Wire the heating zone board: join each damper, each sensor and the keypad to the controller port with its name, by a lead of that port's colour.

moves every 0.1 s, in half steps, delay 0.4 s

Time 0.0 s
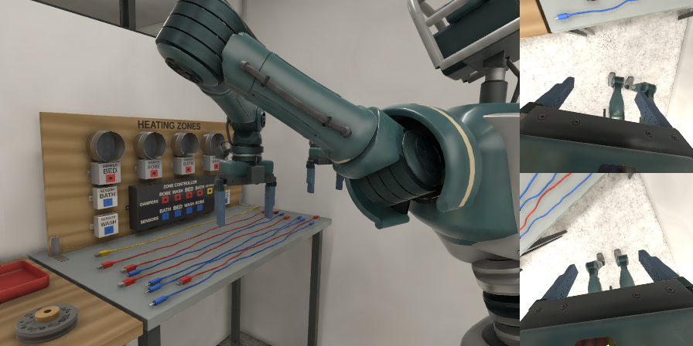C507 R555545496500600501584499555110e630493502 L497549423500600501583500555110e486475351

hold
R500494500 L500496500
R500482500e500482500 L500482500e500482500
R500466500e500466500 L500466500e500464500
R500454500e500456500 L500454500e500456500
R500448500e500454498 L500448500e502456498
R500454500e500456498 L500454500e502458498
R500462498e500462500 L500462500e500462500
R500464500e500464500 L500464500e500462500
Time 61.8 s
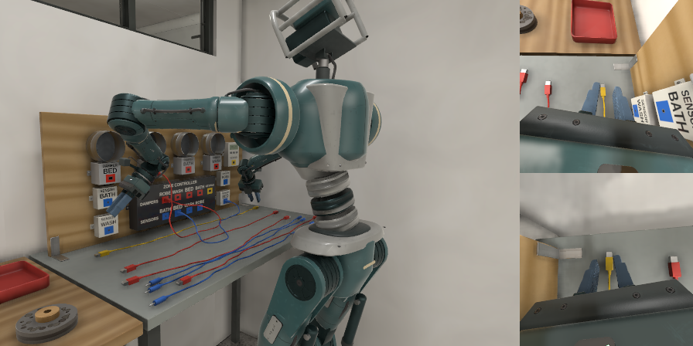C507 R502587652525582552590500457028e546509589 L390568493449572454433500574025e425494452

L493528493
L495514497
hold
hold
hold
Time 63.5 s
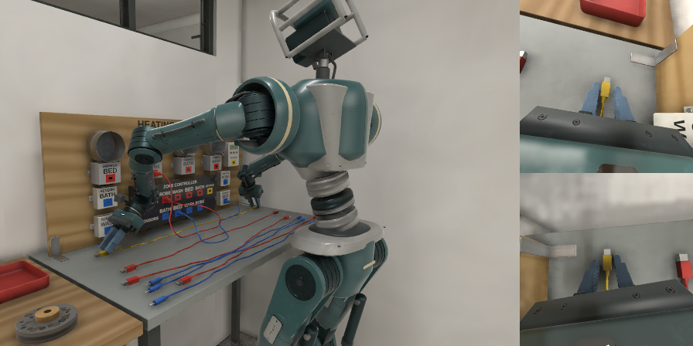C507 R502595652525582551590500457028e543514586 L386594491459570442419500558025e430512465

R500500500500500500472 L500502500500502500475
hold
hold
hold
hold
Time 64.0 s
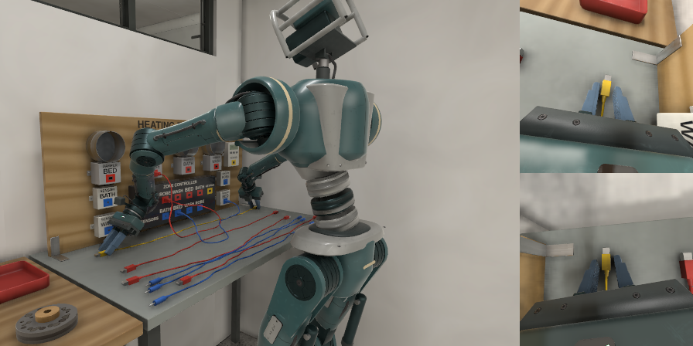C507 R502596652525582552590500457028e542516585 L386596491459570442419500558025e431513466

hold
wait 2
R498484498 L503480504
R495468495 L507454507
R495458493500492500500 L523426506500508500500
R494456489500480500500e534444533 L541412501500518498500
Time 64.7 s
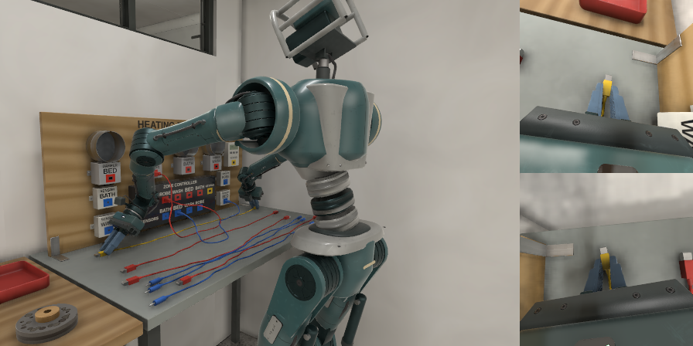C507 R502596652525582552590500457014e542516585 L386596491458570443419500559014e431513466

R494458489500476500500 L555414488500524498500
R496464489500474500500 L566424480500524500500
R500468486500472500500 L575432475498524500500
R500468486500472500500 L579434474498526500500
R501472484498474500500 L583440486498528500500
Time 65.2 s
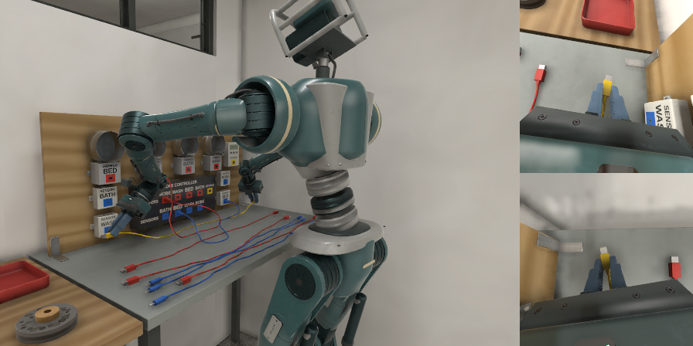C507 R501587650520582554594500466014e548507591 L393579492453571447425500566014e426503459

R501474482498474500500 L585448501498528498500
R503476481500474500500 L585458532500528498500
R505478481500474500500 L579472559500528500500e506480568
R505478481500472500500 L573486579498530500500e513476595
R503478483500472500500 L564496590500532500500e522472604
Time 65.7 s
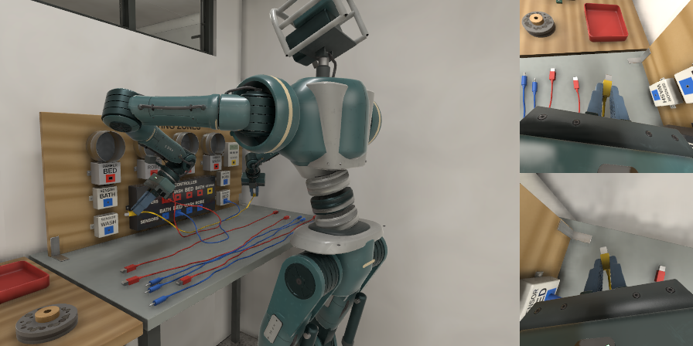C507 R500578646505582557600500491014e559496597 L414561487441571461445500583014e424491445

R503476483500474500500 L559500593500530500500e530472602
R503474483500474500500e539488505 L557500594500530500500
R504474487500474500500e543496505 L559500595500532500500
R502472489500474500500e541494503 L561500595502532498500
R501470492500474500500e537488502 L559500595502532498500
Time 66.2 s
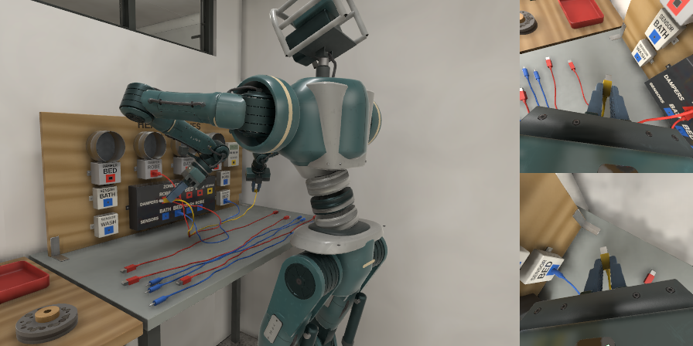C507 R501572641490582556599500517014e570489600 L434556506432570479471500596014e427485463

R501472492500472500500e533486500 L559500595500532500500
R501470494500472500500e536488500 L561502595500532500500
R501470494500474500500e532488498 L561502593500530500500
R499468494500474500500 L561498595502530500500
R499468496500474500500 L561500595502530500500
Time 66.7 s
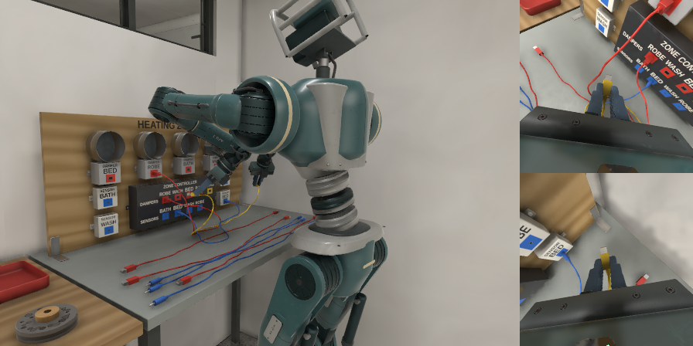C507 R502564637476582552591500541014e581486601 L451556532429571500500500600014e438484486

R498466498500474500500 L561500595502530500500
R496466501500472500500 L561500595500530500500e552516540
R496464501500472500500 L554504598500528500500e551522536
R492464501500474500500 L538510601502526500500e548522530
R487462506500476500500 L505520599502526500500
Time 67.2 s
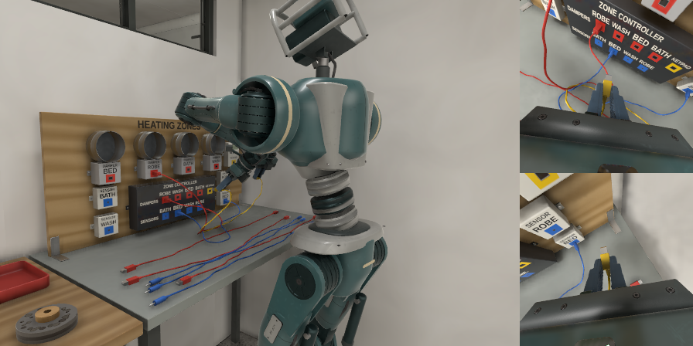C507 R502555636463582543576500565014e591482600 L470556561432570522531500595014e455485505

R477460510500478500500e492486499 L474534594500524498500
R459462519500486500500e468480502 L445536583502518498500
R446470526 L429538569502512500500
R445484524 L430530553
R455494520 L442520541
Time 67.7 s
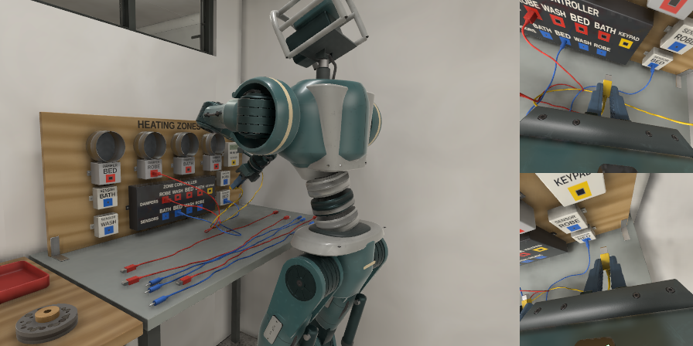C507 R499544637453582533558500581014e594479599 L476560588440571537553501585014e467492512

R470498515 L460512525
R483500509 L472506515
R490500504 L485504509
R494500503 L492502503
hold
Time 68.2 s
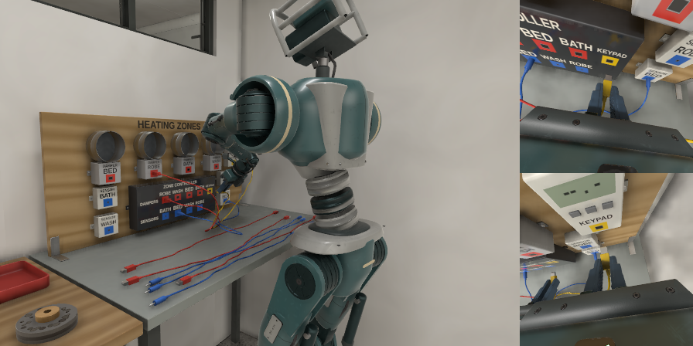C507 R487540643453582532556500583014e582478600 L461567601442571541557500582014e470499513

R500500500
hold
hold
hold
R495500505 L496500503
R489500508 L495500505500500498500
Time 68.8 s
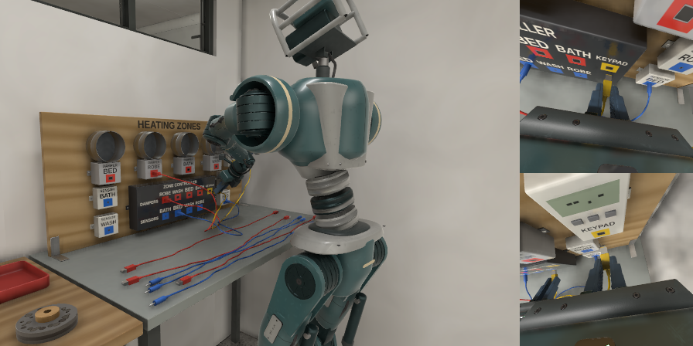C507 R485540644453582532556500583014e579478600 L459568603442571541557500582014e471501513

R487500506 L493500505
R487500506 L492500503498502498500
R485500509 L492500503
R486500511500500498500 L492500503500500498500
R489500508 L495502505
R491500506 L494500503
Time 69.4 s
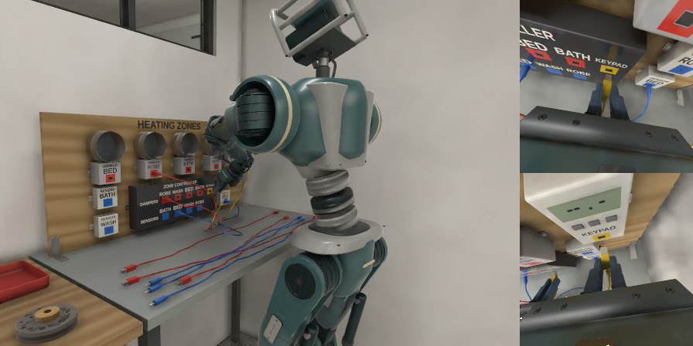C507 R483540645453582532556500583014e576479600 L457567604443571541557499582014e471501513

R493500505 L496500503
R492500503 L495500505
R491500506500500502500 L491500506
R491502506 L489500508
R491502506 L489502508500500502500
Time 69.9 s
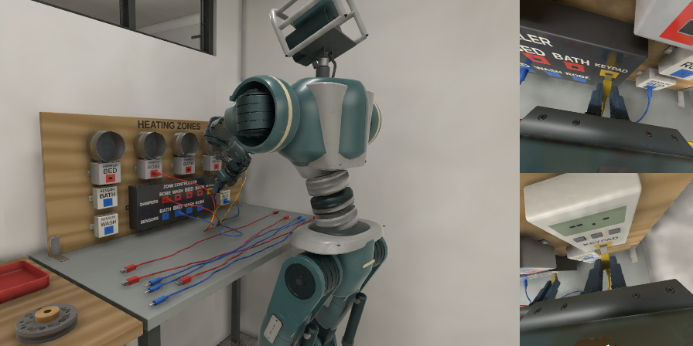C507 R480540647454583532556500583014e572480599 L456568605444572540558499581014e472502513

hold
L496502503
hold
L494502503
R491502506 L489502508
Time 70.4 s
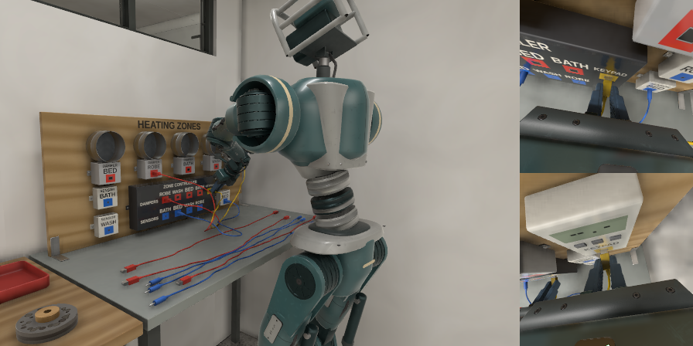C507 R478540649453583532556500583014e570481599 L454567606443572540558500582014e473503514

R484502511502500502500 L484502511502500502500
R482504511503500504500 L480504514
R480504514 L478504516
R482504513503498504500 L480504516502500502500
R484504511503496504500 L482504513503500504500
R484504511503500504500 L482504513503502504500
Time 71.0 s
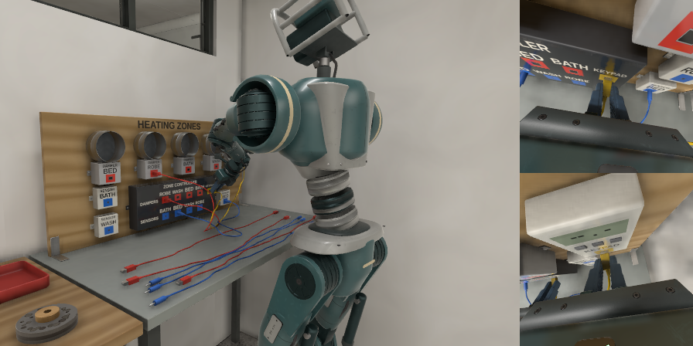C507 R477540649454583532557500582014e568481599 L454567606443572540557500582014e474504514

R482504511503502504500 L482504511502504502500
hold
L482504513503502504500
hold
hold
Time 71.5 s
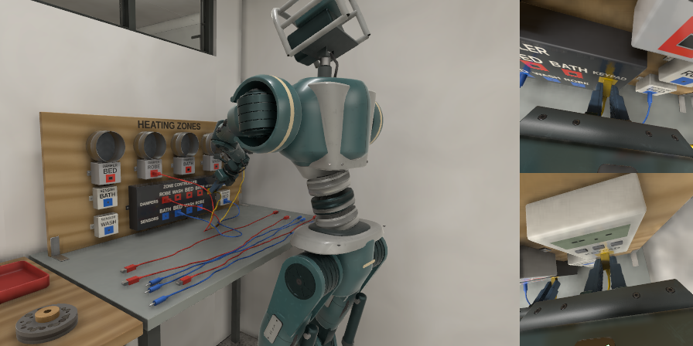C507 R477540649453582532556500583014e567482599 L453568607442571540557500582014e476505515

R489502508500498502500 L489502508502502500500
R494502503 L495502505500502498500
R498502500500500500500 L498500502
R500500500 L500500500
hold
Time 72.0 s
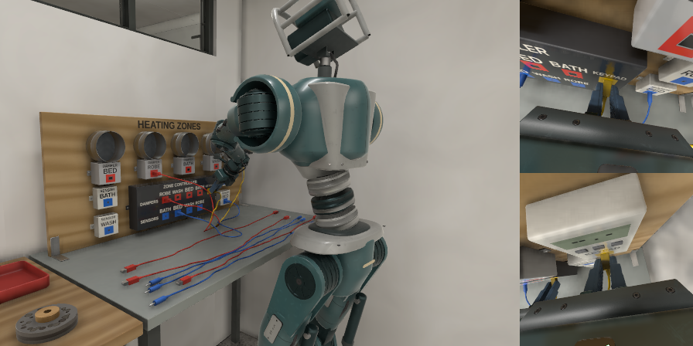C507 R477540649454582533557499582014e567482599 L453568607442571540557500582014e476505515

L500500500500500500500
hold
hold
hold
hold
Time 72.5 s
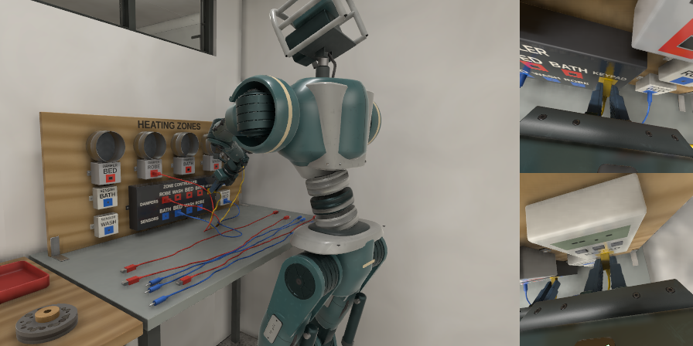C507 R477540649454583532556500583014e568481599 L453567607443572540558500582014e474503514

R502502500 L502500500
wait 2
R502502500500498498510 L502500500500500500510
hold
R500498500498500500500
hold
R507492495500500500497 L507494495500500500496
R518482487 L522482484
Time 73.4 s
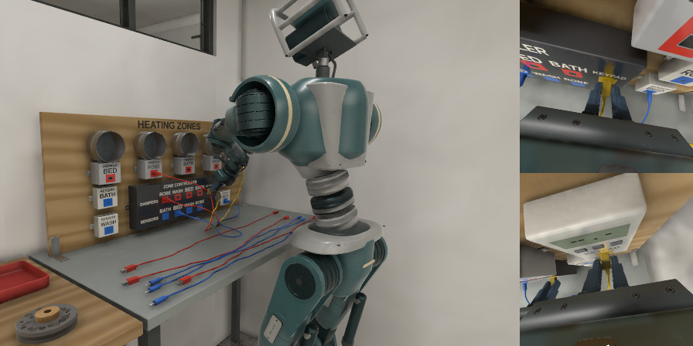C507 R477540649454583532556499583022e568481599 L453568607443572540558500582023e474503514

R539474477 L541470468
R559474465e573470501 L560466449500498498500
R570484461500508500500 L570472435500490498500
R569498466500520500500 L568482423498480498500
R564510473500528500500 L552494412498474498500
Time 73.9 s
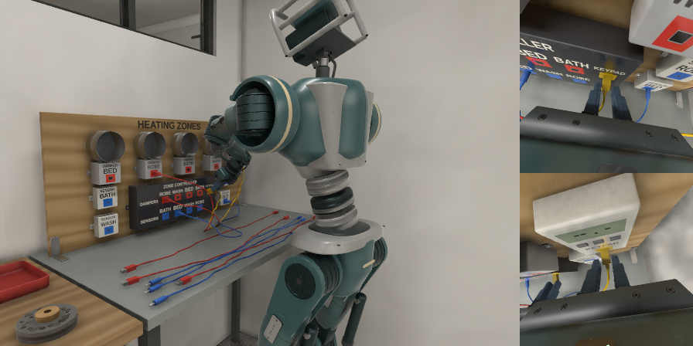C507 R481537647454583531556500583021e574479599 L458564603443572540558500582020e470498513

R559516476500532500500 L527504400498472498500
R553520477500532500500 L504510394497470496500e462500478
R551524477498532500500 L485514393497468496500e455506473
R549526477498532500500e524516500 L476516395497468496500e454508467
R545526480500532500500e518520501 L473518393497468496500
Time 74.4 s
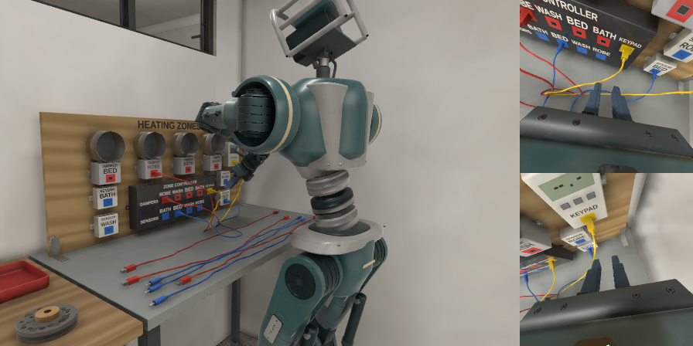C507 R498536638459582539569500573021e590474599 L473560584439573531545499589020e465491511

R543528480500532500500e510514500 L471518391497466496500
R541530479500532500500e508512501 L469518392498464498500
R541532479500532498500 L471518393500464498500
R539532479500532498500 L473518393499464496500e460498458
R537534479500532500500 L471518393499464496500e465486459
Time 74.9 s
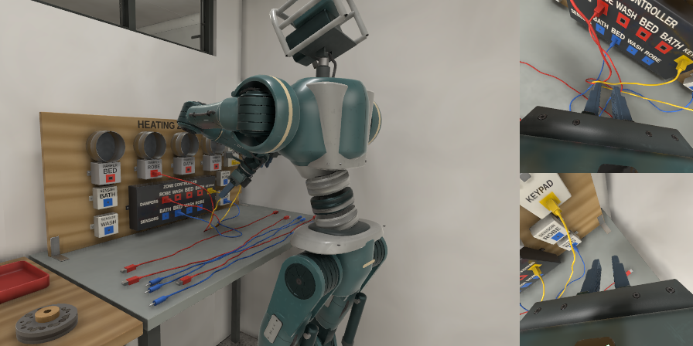C507 R511543632472582550587500549021e598477598 L468563555436575512518499598020e453492503

R537534479500532500500 L471516393499464496500
R535534480498532500500 L473516393499464496500
R535536478498532500500 L474516395499464496500
R535536478500532500500 L474516397500464498500
R537536477500532500500 L476516395500466498500
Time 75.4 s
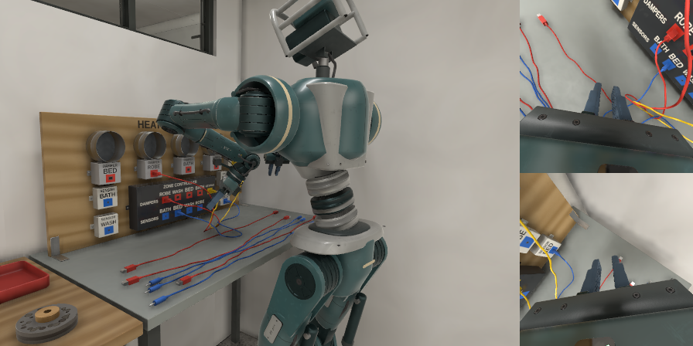C507 R522551626489582556598500520021e599480598 L460568526437577491485499599020e441492492

R537536477500532500500 L476516397499466496500
R537536477500530498500 L476516397499466496500
R536538475500530498500 L476514399502468498500
R538538475500532500500 L476514399502470498500
R540540475500532500500e488516502 L476516399500470498500e488508386
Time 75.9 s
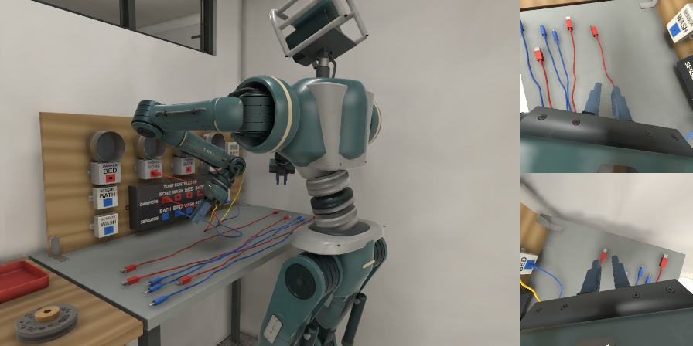C507 R532561620506582557599500489021e596484599 L452572497446579472454499589020e430494473

R540544475500532500500 L476516399500470498500e499504387
R539548477500532500500 L475520401502472500500
R539554479500532500500 L475528405502474500500e518508383
R534554486500524500500 L478536421502480498500e527522396
R524548496500512500500e506534497 L483540446500490500500e521526433
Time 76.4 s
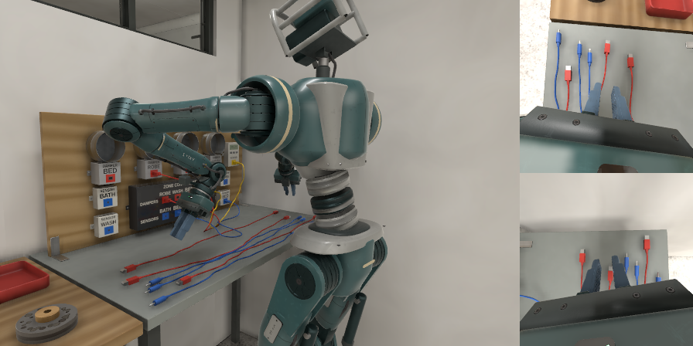C507 R543572613523582553592500460021e593489600 L446576468459581458429500571020e424496445

R515538504e510532496 L489536470500496500500e513520469
R507526505e506518497 L494524487e506514487
R503512504 L497512496e504510497
L498506498
hold
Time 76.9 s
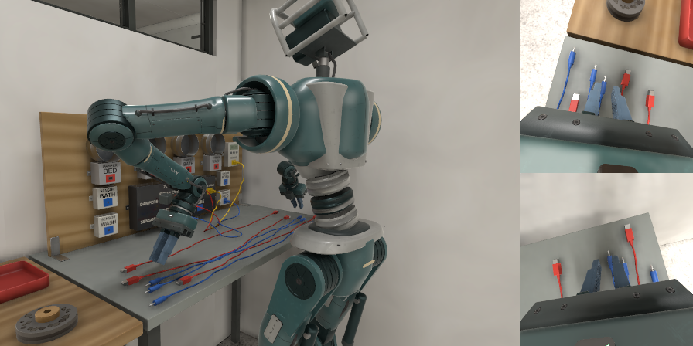C507 R551586609533582547581500442021e592497600 L440585447468582453418500557020e429500417

hold
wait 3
R500510500 L500510502
R500522498 L502520502
R500530498 L502528500
R500530500500498500500 L502532500500502500500
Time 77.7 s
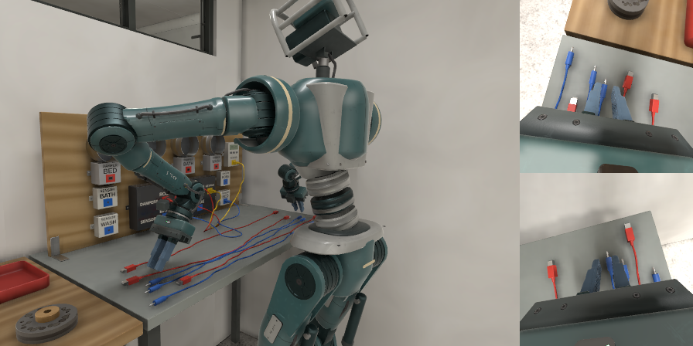C507 R552588610533582547582500442021e593499600 L439588446468582453418500557020e430502415

R500526500 L500526500
R500520500 L500520500
R500512500 L500512500
R502506498 L500506500
hold
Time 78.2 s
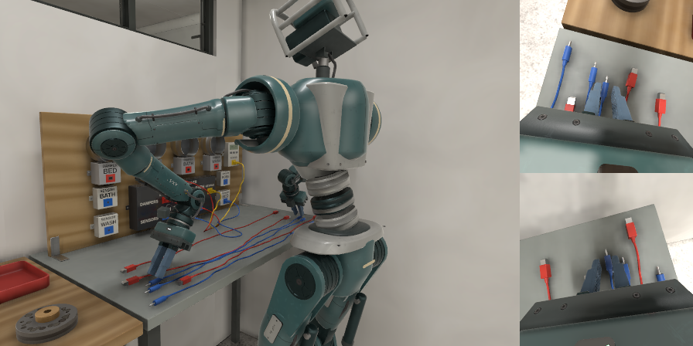C507 R552594610533582547582500443021e590502600 L439594446467582453418500557020e429504418

R500502500
R500502500498500500479 L500502500500500500480
hold
R498502500500500500500
hold
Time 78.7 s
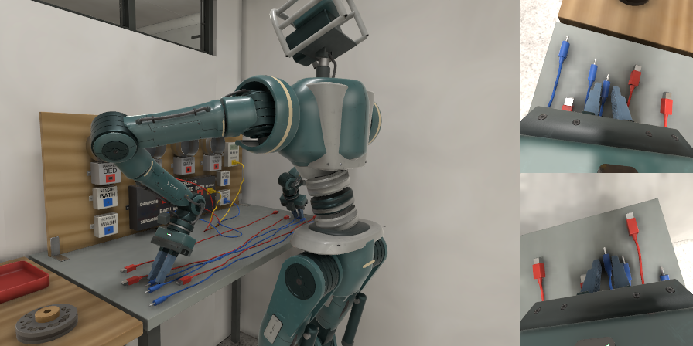C507 R552597610532582548582501443020e589504600 L439596446467582453418500557020e429506420

hold
hold
R496482499 L503482504
R491460495500498500500 L506458513500502500500
R483442493500486500500 L514438536500512500500
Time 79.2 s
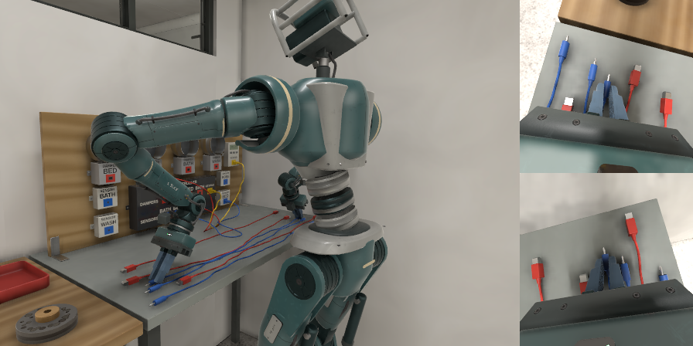C507 R552597610533582547582500443011e589504600 L439596447467582453418500557011e429506420

R473434495500474500500 L519432560500522500500
R463438498500468500500 L522446579500528500500
R458444501500466500500 L524464593498530500500
R454450504500466500500 L528478601498530500500e487508612
R452456504500466500500 L528486603500532500500e495504611
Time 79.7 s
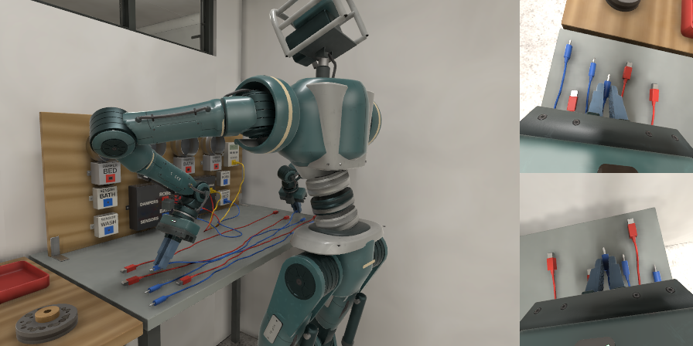C507 R549587608529582549586500449011e591500600 L441586452464582456422500562011e428503420

R452462504500466500500 L526488603502534500500
R450464505500466500500 L526488603502534500500
R450464505500468500500 L528488603500536500500e516486603
R452464504500468502500e494476499 L528488603500536500500e522474602
R452466504500466502500 L526488603500536500500e526474589
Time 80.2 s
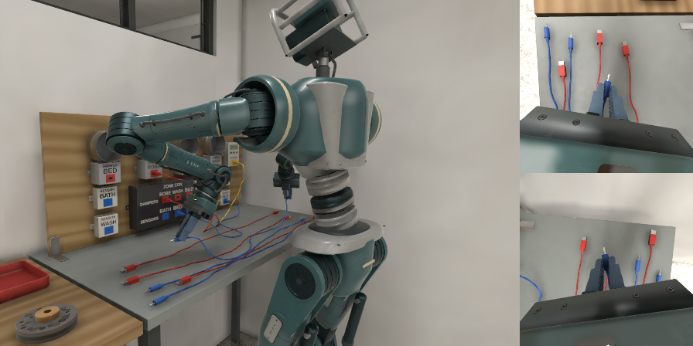C507 R536572609510582556598500483011e592491600 L449578481451582469446500584011e426504451

R452466504500466500500 L528488603502536500500
R450468507500466500500 L528488601502536500500
R450470507500466500500 L528488601500536498500
R448472507500466500500 L528488603500536500500
R447474509500468502500 L530488602502538500500
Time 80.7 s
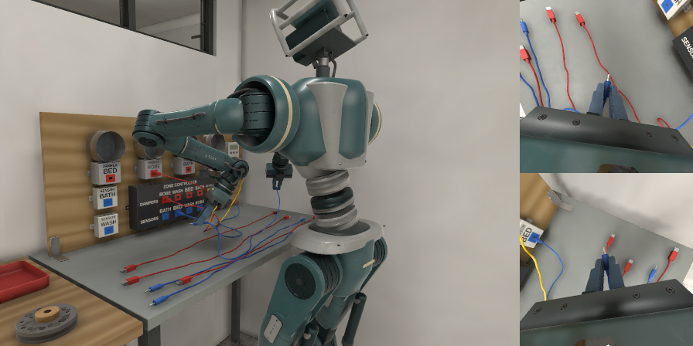C507 R523563610493582557599500512011e591486600 L457575507444582485474500597011e431501473

R446476514500468502500 L530488602502538500500
R446480516500466500500 L528488605500536500500
R444484518500466500500 L524490605500534500500
R443488520500466500500 L515492607502534500500e532504533
R441492522500466500500e476492500 L494496605502534500500e520510519
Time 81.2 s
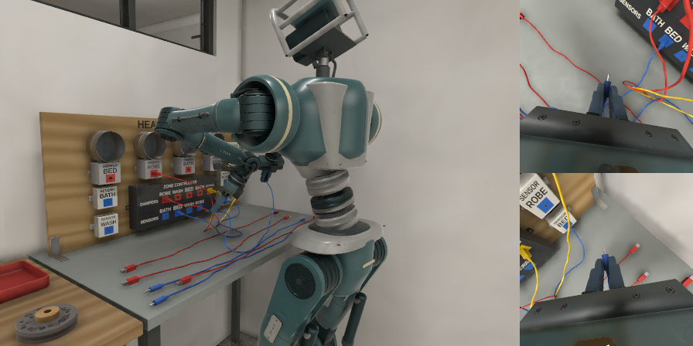C507 R509555613476582552591500542011e590482600 L465571535443582505509500600011e440497490

R437494525500466502500e467492500 L473502600500532500500
R436498529500466502500 L451510590502530500500
R437506533500468500500 L435518580502528498500
R432514540500478500500 L427528572500520498500
R433522544500488500500 L432538565500512500500
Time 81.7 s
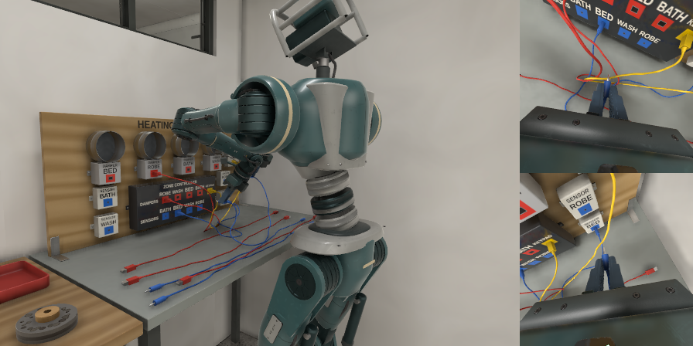C507 R491552619459582540570500571011e584480600 L467569567448582524543501590011e450497501

R452534539 L454544551
R477540530 L476546537502502500500
R493534519 L491538520
R500524512 L497528509
R503514506 L501516504
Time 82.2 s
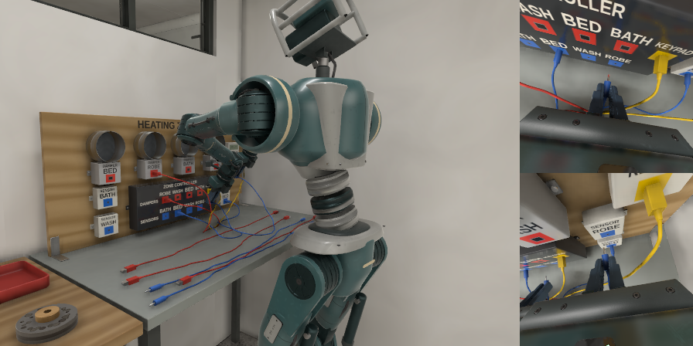C507 R475556629453583531556501583011e572483600 L451576585453582532557501582011e453501502

R502506502 L500510500
L500504500
hold
hold
R500500500
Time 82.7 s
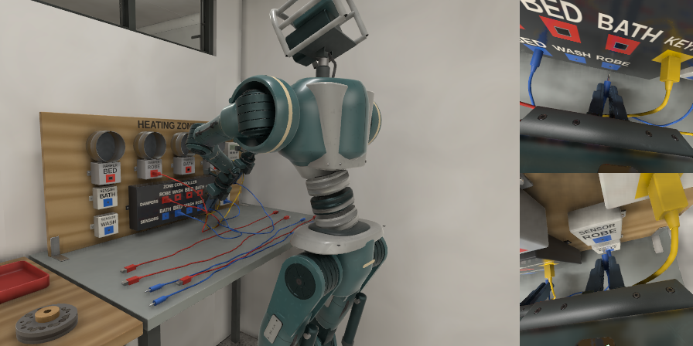C507 R474563633453582532556500583011e567488599 L450584590453582533557500582011e459508505

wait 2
R496500503500498498500 L496500503
R493500505 L493500505498500498500
R491500506497500496500 L491500508497500494500
R491500508497502494500 L489498506497500494500
R493500505 L490498504
R492500503 L495500505
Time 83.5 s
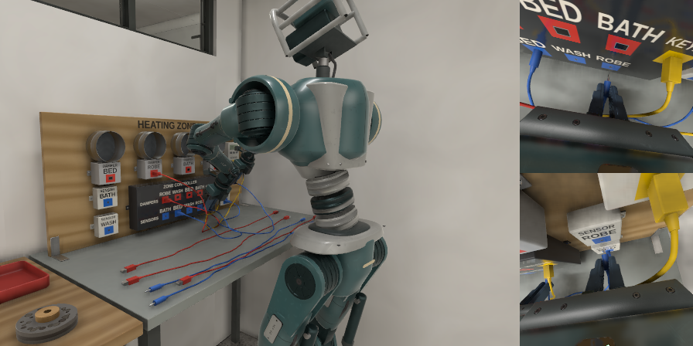C507 R473563634454583531556500583011e566489599 L449584590454582532557500582011e460508506

R493500505 L495500505
R493500505 L493500505
R491500506 L489502506
R489500506 L491502506
L493502505
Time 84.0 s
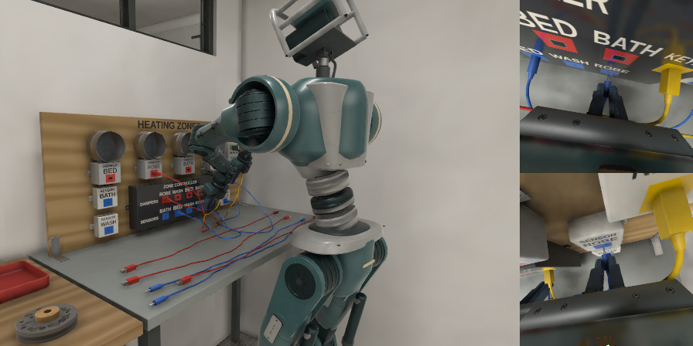C507 R471563635456584531557500582011e563489598 L447584592456584531557500582011e460509506

R495502505
hold
hold
hold
R488502510500498502500 L487502508502500502500
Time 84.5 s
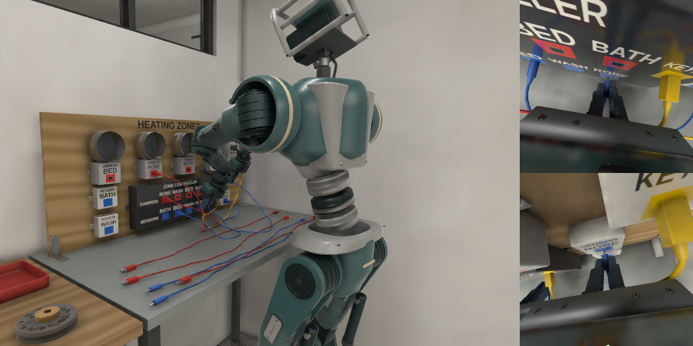C507 R470562636456584531557500582011e561490598 L446584593456584531557500582011e462509507

R480504514 L482504513503500504500
R480504514 L480504514
R478502516 L478504516
R478504516503496506500 L476504516503498504500
R479504518 L478504516
R480504514503502506500 L478504516505504503500
R480504514503506504500 L476504514505510503500
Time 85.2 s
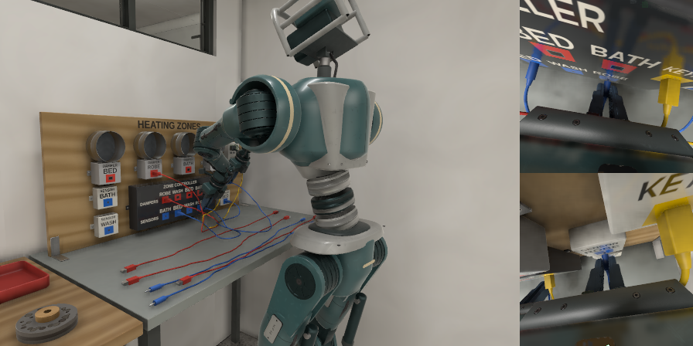C507 R469563637456585530556500583011e559491597 L445584593455584531557500582011e463510507

L476504514505506503500
R484504513501498506500 L480504514503500504500
L484504513502498502500
R482504513503498504500
hold
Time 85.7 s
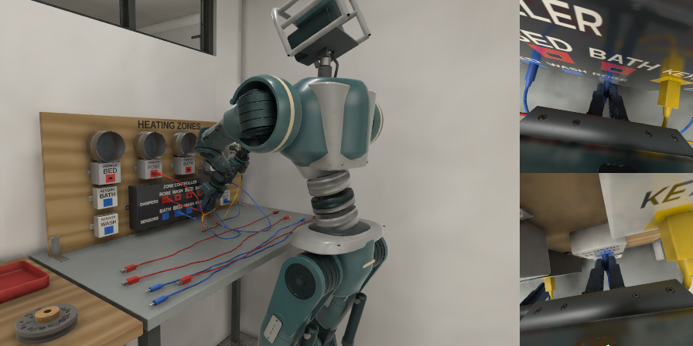C507 R468563637456584531557499582011e557492597 L444584594455584532558500582011e464511508

hold
R489502508501500504500 L491502508
R495502505500500502500 L496500503500502498500
R498500502500500500500 L500500500
R500500500 L502500500500500498500
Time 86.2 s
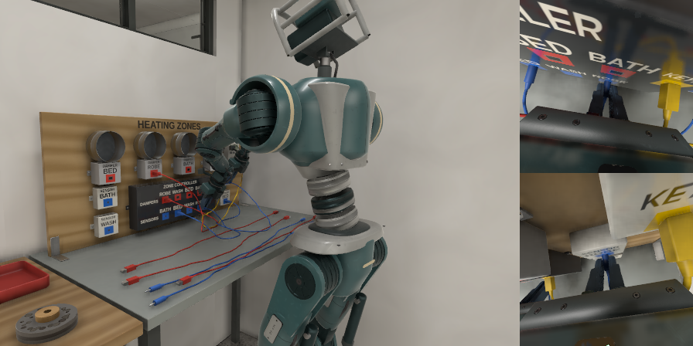C507 R468563637456584530556500583011e558492597 L444584594455583531557500582011e465511508

R500500500
hold
hold
R500500500498498500511 L502500500500500500511
hold
